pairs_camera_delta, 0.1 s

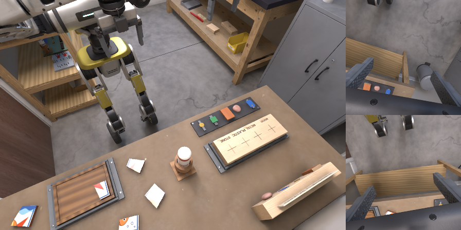R -164 -231 596, 1 55 84, 85 -44 27, 110. L 191 -400 682, 1 55 84, 85 -44 27, 110. Base. Camera 613, -1 -55 -84

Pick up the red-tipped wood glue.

noop
